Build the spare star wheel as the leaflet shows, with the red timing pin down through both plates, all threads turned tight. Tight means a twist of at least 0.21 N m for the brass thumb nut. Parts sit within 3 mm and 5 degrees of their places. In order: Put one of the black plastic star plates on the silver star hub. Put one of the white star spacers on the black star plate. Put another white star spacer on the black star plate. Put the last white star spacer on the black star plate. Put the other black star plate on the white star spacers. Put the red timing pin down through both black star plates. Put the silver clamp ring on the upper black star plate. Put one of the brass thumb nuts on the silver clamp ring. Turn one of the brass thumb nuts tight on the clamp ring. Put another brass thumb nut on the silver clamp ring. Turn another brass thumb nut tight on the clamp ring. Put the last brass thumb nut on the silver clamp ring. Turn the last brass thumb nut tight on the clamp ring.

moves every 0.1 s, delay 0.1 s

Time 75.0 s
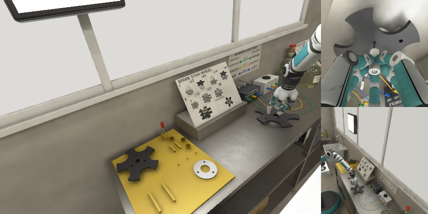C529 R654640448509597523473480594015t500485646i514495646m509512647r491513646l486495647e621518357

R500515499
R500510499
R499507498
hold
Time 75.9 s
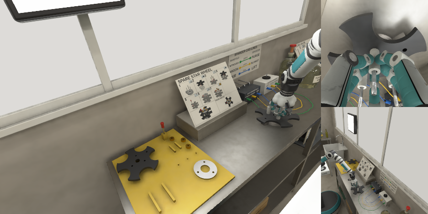C529 R654646448509597523473480594015t500485646i514495646m509512647r491513646l486495647e621521359

Rl499500500
Rt500499499i500500499m500500499r499501499
R500497499i501499499m501500499l499500499
R500487498t500495499i504498499m503504499r497504499l495499499
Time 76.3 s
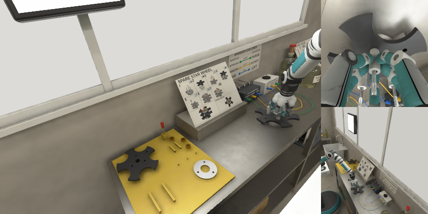C529 R654646448509597523473480594019t500483647i516495647m510514647r490514646l484495647e621521359

R500474498t500491500i508497500m506508499r495507500l489497499
R499463498t500489501i511497501m507510500r493509501l488496500
R495459498500499500500t500488501i512496501m507510500r493510501l488496500
R479465494501496500500t500489500i512496500m507509500r493510500l489496500
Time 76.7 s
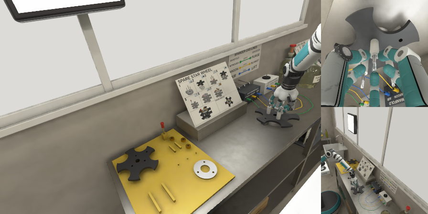C529 R653632448509597523472480594040t500472647i526492647m517523647r484523646l473491646e619515353

R462476489501492499500t500489500i512496500m507509500r493510500l489497500
R452486486502490499500t500489500i512496500m507509500r493510500l489496500
R449492486502489500500t500488500i512496500m507510500r493510500l489496500
R448495486502489500500t500488500i512496500m507510500r493510500l489496500
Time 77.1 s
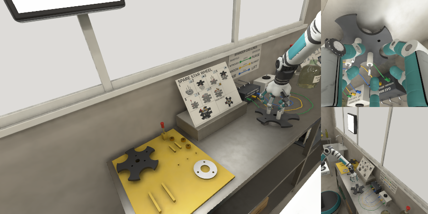C529 R637626444507596527462478590063t500460647i537488647m523532646r477532646l463488646e613508347

R448496486502489500500t500488500i512496500m507510500r492510500l488496500
R448496485501488500500t500489500i512496500m507510500r492510500l488496500
R448496485501487500500t500489500i511496500m507510500r492510500l488496500
R448497486501487500500t500488500i511496500m507510500r493510500l488496500
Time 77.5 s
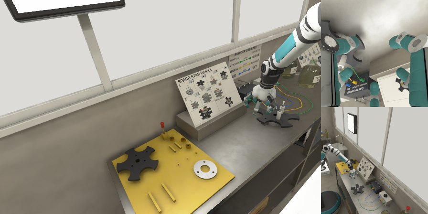C529 R611624437502595530444476580095t500444647i553483647m532544647r467545647l448483646e603502338

R448498486501488500500t500488500i511496500m507510500r493510500l488497500
R448498486501488500500t500488500i512496500m507510500r493510500l488497500
R448498486501487500500t500489500i512497500m507510500r493510500l488497500
R448499486501486500500t500489500i512497500m507510500r493510500l489496500
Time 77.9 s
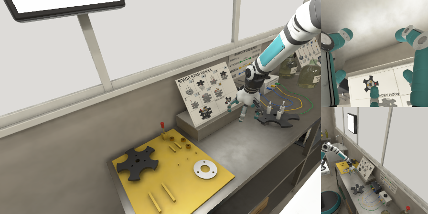C529 R591623432498595532432476569120t500431647i564479647m539554647r460555647l436479647e598500334

R448499486501486500500t500489500i512497500m507510500r493510500l489496500
R449500486500487500500t500491500i510497500m506509500r494508500l491497500
R449500486500487500500l494498500
R449500486501487500500
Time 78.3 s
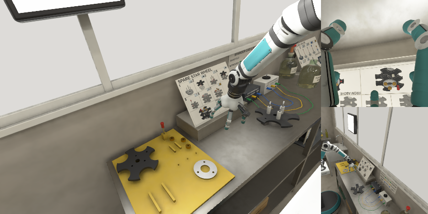C529 R568624426493595531419476554147t500418647i578475647m548566647r452566647l423475647e592499331

R448501486501487501500
R449502486500487501500
R449502486500487500500
R449502487501488500500
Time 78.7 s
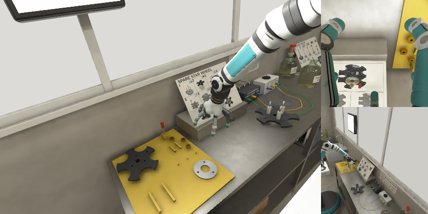C529 R542625420487594530409476535151t500417647i579475647m549568647r451568647l421475647e584500330

R449502486501488500500
R449503486500488501500
R449504487500488501500
R449504487501488501500
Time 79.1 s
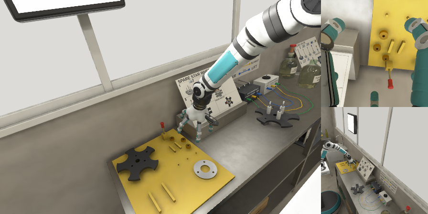C529 R519626414482594528405476518151t500417647i579475647m549568647r451568647l421475647e575502332

R449504487501488500500
R450505486501488500500
R450506487501488501500
R449506487501489501500
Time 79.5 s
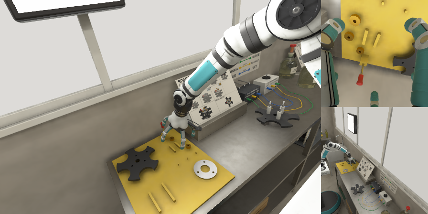C529 R496629408477594526403477500151t500417647i579475647m549568647r451568647l421475647e565507333

R449506487501490501500
R450506486501490501500
R450506487501490501500
R450506487501490502500
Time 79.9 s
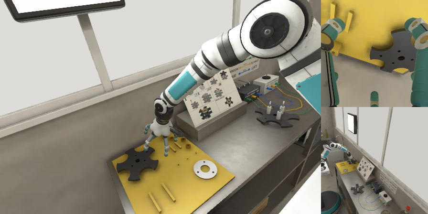C529 R476632403474594524404477487151t500417647i579475647m549568647r451568647l421475647e557512334

R451507487502490502500
R457507488502491501500
R464505490501493501500
R475503493501495501500
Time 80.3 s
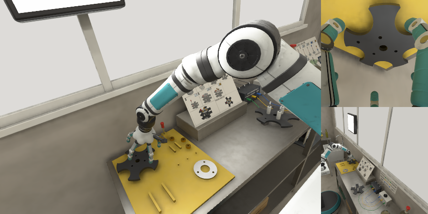C529 R455635398470593522407476473151t500417647i579475647m549568647r451568647l421475647e546521335

R485501496501497501500
R493500498
hold
hold
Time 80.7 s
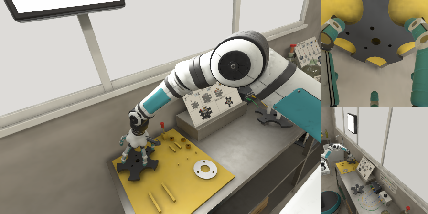C529 R449636396469592522408476470151t500417647i579475647m549568647r451568647l421475647e542525335

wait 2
R502498500
R503498501
hold
R503499500
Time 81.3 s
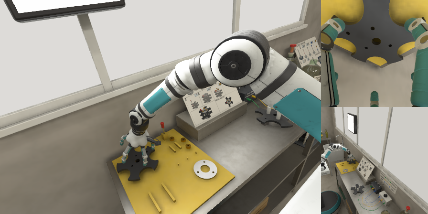C529 R449636396468592522408476470151t500417647i579475647m549568647r451568647l421475647e542524335

hold
hold
R499503501498500498500
R497507502496500495500
R495512503494500491500
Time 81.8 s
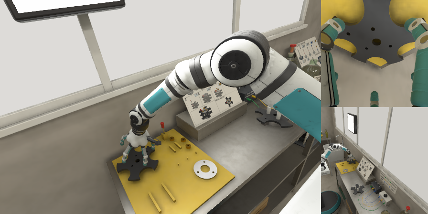C529 R449637397471593520407477470151t500417647i579475647m549568647r451568647l421475647e540527336

R494515504492500488500
R493518505491500487500
R493519505491500487500
R494519504492500489500
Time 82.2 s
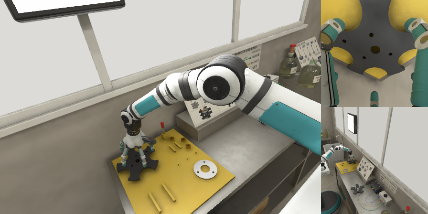C529 R447644398485598510405489472151t500417647i579475647m549568647r451568647l421475647e534540341

R496518502493499491500
R499517501496499495500
R500517501499500498500
R501514500
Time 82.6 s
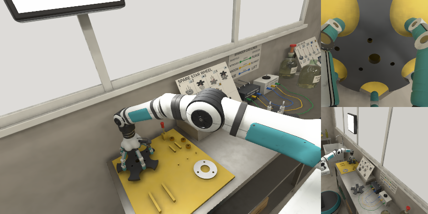C529 R445653399499600500404499472151t500417647i579475647m549568647r451568647l421475647e527561345

R501511499500500500500
hold
R501501500
hold
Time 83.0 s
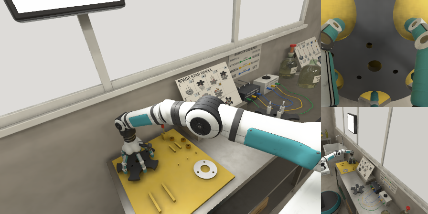C529 R445658399500600500404500472151t500417647i579475647m549568647r451568647l421475647e526566345

hold
R502498499t500502500i499500500m500499500r501499500l501500500
Rt500505500i496501500m498496500r503496500l505501500
Rt500508500i492502500m496493500r505493500l508502500
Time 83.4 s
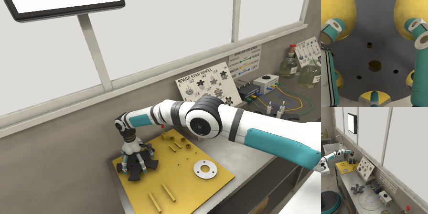C529 R445658399500600500404500472150t500417647i579475647m549568647r451568647l421475647e526566345

Rt500510500i490503500m494491500r506492500l510503500
Rt500508500i490503500m493491500r506491500l510504500
Rt500506500i490503500m493491500r506491500l511504500
Rt500501501i493502501m495494501r504494501l507503501
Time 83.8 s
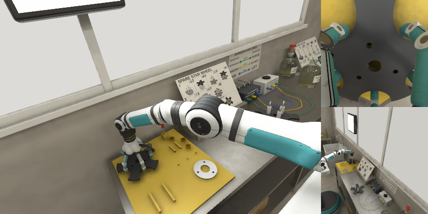C529 R445658399500600500404500472130t500427647i570477647m543559647r457559647l431477647e527565345

Rt500514502i473509500m483476500r516478500l528509500
Rt500530499i454515493m471460493r528462493l547515492
Rt500536497i448517489m467455489r532457489l553518488
R502498500
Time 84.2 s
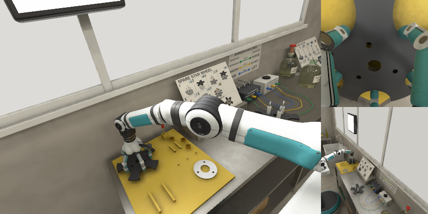C529 R445658399500600500404500472124t500429648i567478647m542556647r460556647l433477647e526565345

R502493500r530458489l552519488
R502487500i448516489
R501477499
R501470499
